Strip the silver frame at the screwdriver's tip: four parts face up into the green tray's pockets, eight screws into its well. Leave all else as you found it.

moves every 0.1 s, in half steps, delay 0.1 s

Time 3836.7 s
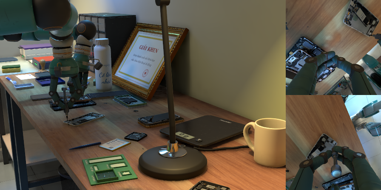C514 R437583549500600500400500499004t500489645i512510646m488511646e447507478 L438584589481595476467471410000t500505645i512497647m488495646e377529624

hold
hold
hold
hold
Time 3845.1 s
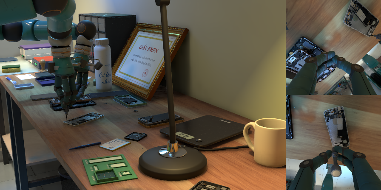C514 R435582550500600499564500423004t500489645i512510646m488511646e445499480 L438584589481595476467471410000t500505645i512497647m488495646e377529624

hold
R500502502
hold
R500502500
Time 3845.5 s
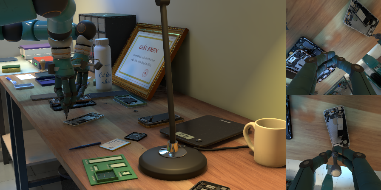C514 R435583550500600500564500423004t500489645i512510646m488511646e446500480 L438584589481595476467471410000t500505645i512497647m488495646e377529624

hold
hold
hold
R500496500
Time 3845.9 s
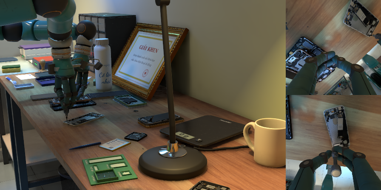C514 R435583550500600500564500423004t500489645i512510646m488511646e446500480 L438584589481595476467471410000t500505645i512497647m488495646e377529624

R500492500
hold
hold
hold
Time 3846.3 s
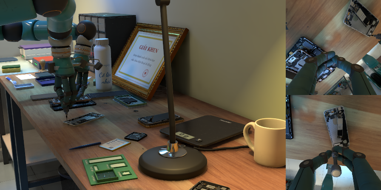C514 R435582550500600500564500423004t500489645i512510646m488511646e445499480 L438584589481595476467471410000t500505645i512497647m488495646e377529624

R500500502
hold
R498502500
R500504500
R500504500
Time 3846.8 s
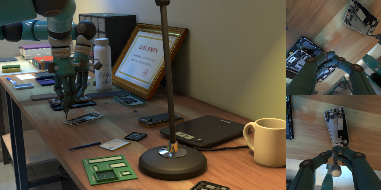C514 R435582550500600500564500423004t500489645i512510646m488511646e445499480 L438584589481595476467471410000t500505645i512497647m488495646e377529624

R500504500
R500504500
hold
hold
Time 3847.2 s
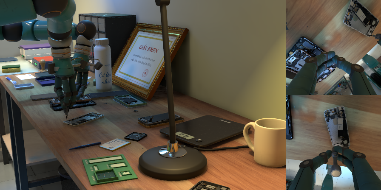C514 R435583550500600500564500423004t500489645i512510646m488511646e446500480 L438584589481595476467471410000t500505645i512497647m488495646e377529624

hold
hold
R500504500500470500500
R498504498500438500500e500500500
R497504496500416500500
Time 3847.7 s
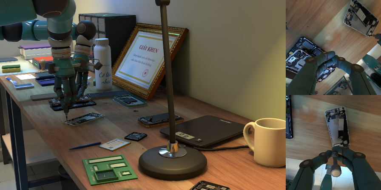C514 R435583550500600500574500433004t500489645i512510646m488511646e446500480 L438584589481595476467471410000t500505645i512497647m488495646e377529624

R497504496500402500500
R499504496498396500500
R499504496498396500500e501504496
R500504498500396500500
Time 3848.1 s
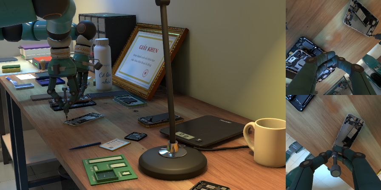C514 R435583549500600500599500487004t500489645i512510646m488511646e446501479 L438584589481595476467471410000t500505645i512497647m488495646e377529624

R499504496500396500500
R499504496498394500500e501504496
R501504496498402500500
R500504498498438502500
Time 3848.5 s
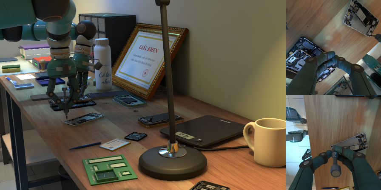C514 R435583549500600500575500567004t500489645i512510646m488511646e446502479 L438584589481595476467471410000t500505645i512497647m488495646e377529624

R500504498500476502500
R500504498500494500500
hold
hold
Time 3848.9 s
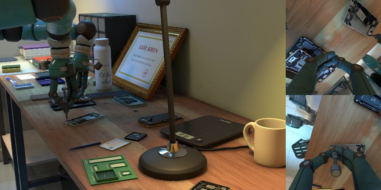C514 R435583549500600500561500579004t500489645i512510646m488511646e446502478 L438584589481595476467471410000t500505645i512497647m488495646e377529624

hold
hold
hold
hold
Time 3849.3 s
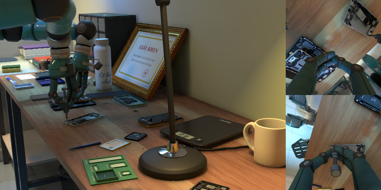C514 R435583549500600500561500579004t500489645i512510646m488511646e446502478 L438584589481595476467471410000t500505645i512497647m488495646e377529624

hold
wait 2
R500504498498470500500
R502504498498438500500
R502504498498416502500e501504496
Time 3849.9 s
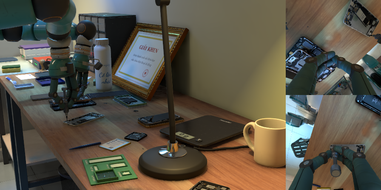C514 R435583549500600500549500587004t500489645i512510646m488511646e446503478 L438584589481595476467471410000t500505645i512497647m488495646e377529624

R504504497500404502500
R504506497500396500500e500502500
R502506498498394500500
R502504500498394500500
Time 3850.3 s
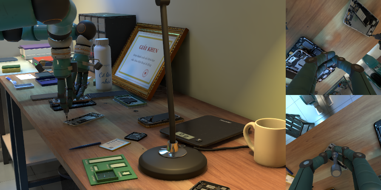C514 R435583549500600500480500598004t500489645i512510646m488511646e446503478 L438584589481595476467471410000t500505645i512497647m488495646e377529624

R502506500498396500500
R502506500500396500500e500506502
R500504500500402500500
R500504498498438500500
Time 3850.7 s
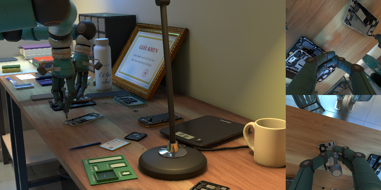C514 R436583549500600500418500558004t500489645i512510646m488511646e447504478 L438584589481595476467471410000t500505645i512497647m488495646e377529624

R500504498498476500500
hold
hold
hold
